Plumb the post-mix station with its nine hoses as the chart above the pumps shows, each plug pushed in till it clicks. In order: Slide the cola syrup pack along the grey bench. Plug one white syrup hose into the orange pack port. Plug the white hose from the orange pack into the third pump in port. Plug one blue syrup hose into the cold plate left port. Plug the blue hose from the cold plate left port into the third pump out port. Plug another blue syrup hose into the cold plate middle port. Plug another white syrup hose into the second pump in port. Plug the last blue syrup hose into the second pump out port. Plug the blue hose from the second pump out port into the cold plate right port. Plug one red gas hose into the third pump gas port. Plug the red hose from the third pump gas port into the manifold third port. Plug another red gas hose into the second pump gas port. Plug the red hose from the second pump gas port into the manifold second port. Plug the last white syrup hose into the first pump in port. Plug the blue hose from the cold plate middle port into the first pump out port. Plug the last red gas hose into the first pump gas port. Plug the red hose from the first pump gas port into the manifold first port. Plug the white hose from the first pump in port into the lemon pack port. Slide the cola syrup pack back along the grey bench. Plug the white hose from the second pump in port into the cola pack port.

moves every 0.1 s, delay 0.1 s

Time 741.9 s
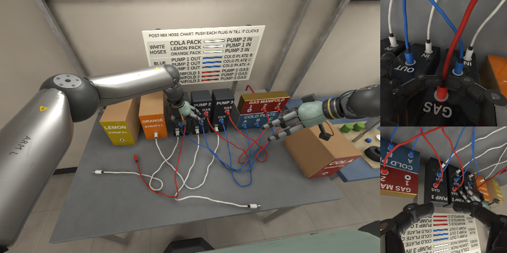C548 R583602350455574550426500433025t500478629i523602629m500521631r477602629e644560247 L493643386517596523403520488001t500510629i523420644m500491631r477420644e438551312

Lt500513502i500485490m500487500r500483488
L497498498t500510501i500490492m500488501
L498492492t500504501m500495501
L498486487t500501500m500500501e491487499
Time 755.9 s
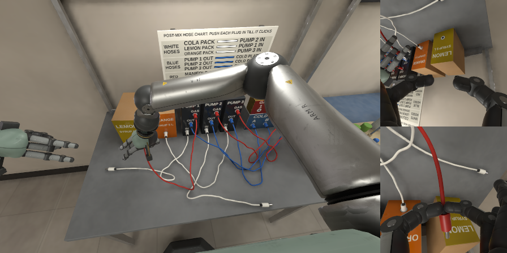C548 R453635340471594518411480460000t500490629i523581644m500508631r477586642e543546326 L390604325531574559411501546026t500522629i523399630m500479631r477397629e357559209

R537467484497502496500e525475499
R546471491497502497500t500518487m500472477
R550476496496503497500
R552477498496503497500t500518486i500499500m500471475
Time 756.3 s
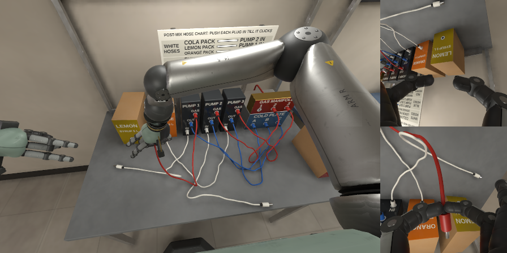C548 R469621334476596515409483463000t500491629i523582643m500508631r477590639e555534326 L390603325531574559411501546026t500522629i523399630m500479631r477397629e357559210

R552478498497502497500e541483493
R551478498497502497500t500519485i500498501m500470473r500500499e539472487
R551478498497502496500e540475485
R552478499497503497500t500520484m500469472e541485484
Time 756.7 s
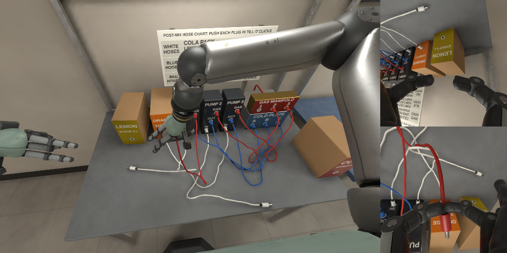C548 R491612334481597512407485467000t500491629i523580644m500508631r477589640e574526322 L390603325531574559411501546026t500522629i523399630m500479631r477397629e357559209

R553481501497503497500t500519485i500498501m500470474r500501499e541484481
R553484503497503497500t500520484m500468471e538482478
R553488505498503497500e537491479
R554492507498503497500t500519485i500498501m500470474e536492477
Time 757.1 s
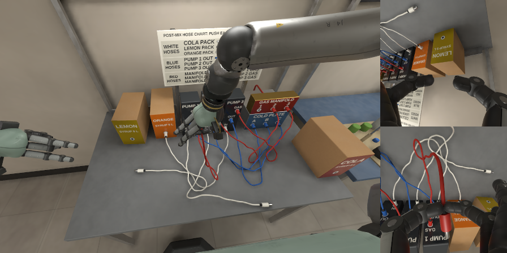C548 R513605335485598509405488471000t500491629i523579645m500508631r477584643e592519314 L390603325531574559411501546026t500522629i523399630m500479631r477397629e357559209

R553497510498503497500t500516488i500497501m500474479r500504497e532493477
R553500512499503498500t500516489m500475480e530501479
R552504514500503498500t500512492i500496501m500479486r500503498e530509482
R553508516500503498500t500510493i500499500m500482488r500504497e527512484
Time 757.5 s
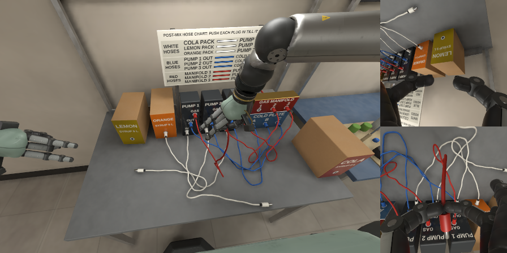C548 R535604340488599508404490475000t500490629i523576646m500508631r477583644e608517304 L390603325531574559411501546026t500522629i523399630m500479631r477397629e357559210

R552511517500503498500i500501500r500505497e523513486
R550512517501503498500t500512492m500481486e519513487
R549513517501503498500t500511493m500482488e518513487
R549514518501503498500i500501500
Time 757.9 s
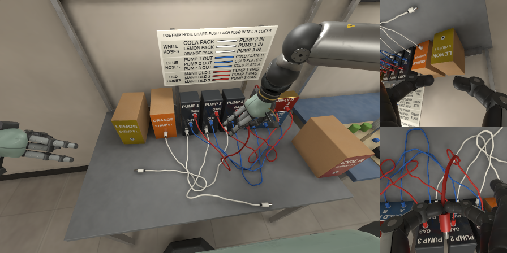C548 R557609347491599509402493480000t500490629i523576646m500508632r477585642e619523296 L389603325531574559411501546026t500522629i523399630m500479631r477397629e356559209

R548515518501503498500
R547516519501503498500
R544518523502504498500t500513491m500479485r500502498
R540521526502504498500t500512492m500481486
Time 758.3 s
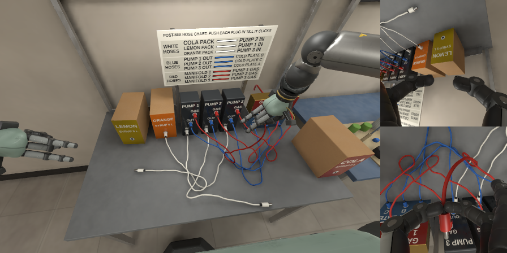C548 R578616356493599510401495484000t500490629i523577646m500508632r477586642e625529292 L389603325531574559411500546026t500522629i523399630m500479631r477397629e356559210

R533525531501503497500t500514490m500478483
R525530533501503497500t500516488m500475480
R520534534502503498500t500518487i500500499m500472477
R518537533502503499500t500519485m500470474e483521524
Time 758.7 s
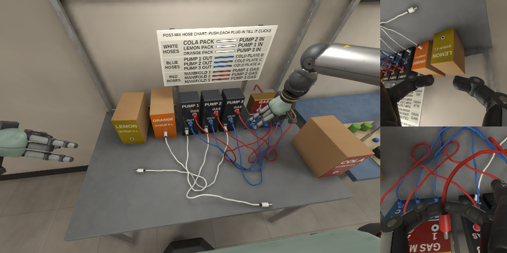C548 R591628370497599512401498489000t500490629i523577646m500508632r477584643e623534296 L389603325531574559411500546026t500522629i523399630m500479631r477397629e356559210

R515536532501503499500t500521483m500468470e479523526
R510532530501502499500e476523526
R505523526501501499500e479521521
R501514519
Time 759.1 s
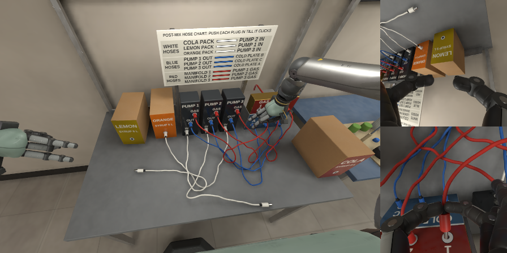C548 R598643384499599512400500493000t500491629i523577645m500508632r477583643e614543306 L389603325531574559411500546026t500522629i523399630m500479631r477397629e356559209

R499505510
Rt500518486i500499501m500471476r500504497
R500499499t500515489i500496502m500475481r500502499
R501499499501500500500t500512492i500495502m500480486
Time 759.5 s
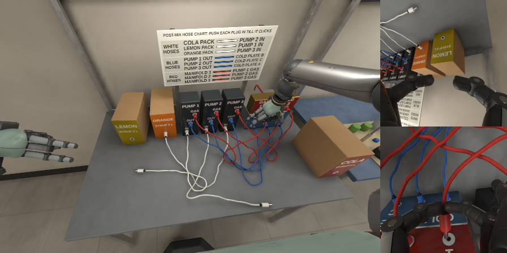C548 R598646388500599512400500493000t500491629i523577645m500508632r477583644e610547310 L390603325531574559411500546026t500522629i523399630m500479631r477397629e357559209

R500500499t500511493i500498501m500482488r500504498
Ri500501500r500504497
R499499498 B500499500
R498499498i500502499r500503498 B501497500
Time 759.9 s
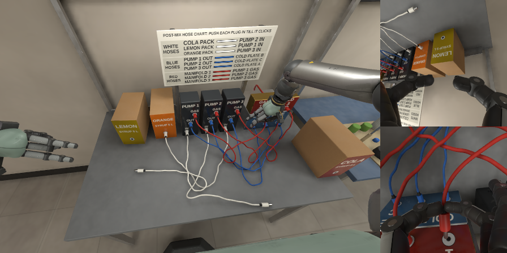C548 R598646388500599513400500493000t500490630i523575646m500508632r477585643e610547310 L390603325531574559411500546026t500522629i523399630m500479631r477397629e356559209

R497499497 B501495500
R496500497 B501494500
R495500497 B501494500
R494499496 B502493500
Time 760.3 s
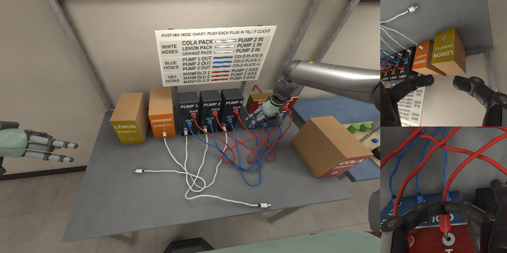C548 R596646387500599513400500493000t500490630i523576646m500508632r477585643e610547310 L390603325531574559411500546026t500522629i523399630m500479631r477397629e356559209

R493499496 B502492500
R491499496 B502491500
R491500495 B502490500
R491500494 B503489500
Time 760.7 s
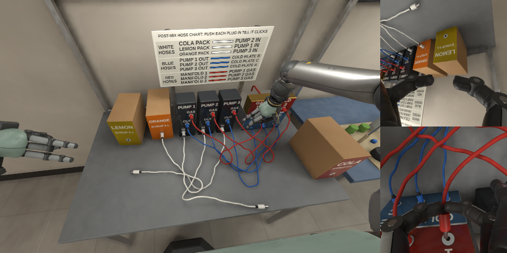C548 R592646386500599513400500493000t500490630i523576645m500508632r477585642e610547310 L390603325531574559411501546026t500522629i523399630m500479631r477397629e356559209

R490499494 B503487501
R489499495 B503487501
R488499495 B503486500
R488500494 B503486500
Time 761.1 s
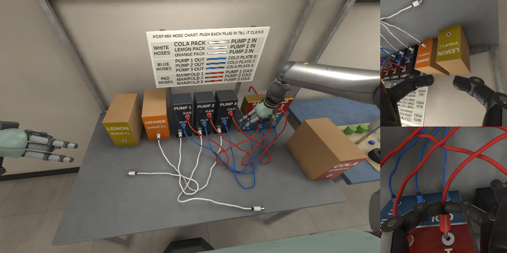C548 R587646384499599513400500493000t500490630i523576645m500508632r477585642e610547309 L390603325531574559411500546026t500522629i523399630m500479631r477397629e356559209

R487500493 B503485500
R487499493 B504485500
R486499493 B504484500
R486500494 B504484500
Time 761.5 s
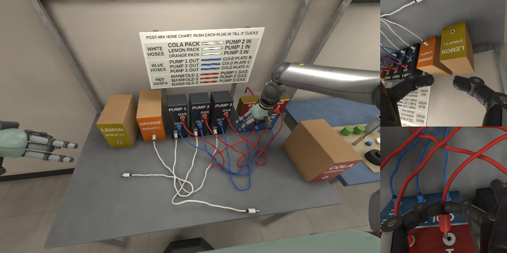C548 R581646382500599513400500493000t500490630i523576645m500508632r477585642e610547310 L390603325531574559411500546026t500522629i523399630m500479631r477397629e356559209

R486500494 B503484500
R485499493 B504484500
R486499493 B504484500
R485499493e494498504 B504483500
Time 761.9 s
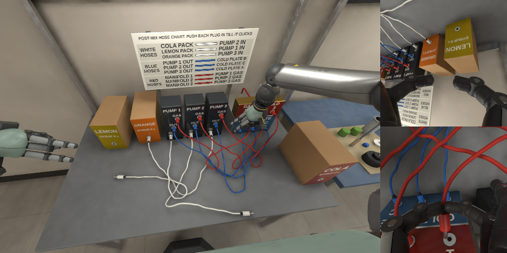C548 R575646379499599513400500493000t500490630i523576645m500508632r477585642e609547310 L390603325531574559411500546026t500522629i523399630m500479631r477397629e356559209

R485499493e494498504 B503483501
R486499493e494498504 B503483501
R486499493 B504484500
R487499493 B504484500
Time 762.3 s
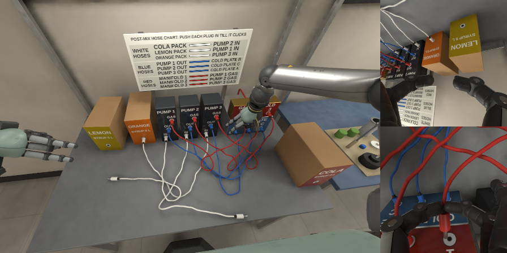C548 R568646377499599513400500493000t500490630i523576645m500508632r477586642e607546311 L390603325531574559411500546026t500522629i523399630m500479631r477397629e356559209

R486500494 B504484500
R486500494 B503484500
R487499494 B503485500
R488499493 B503486500
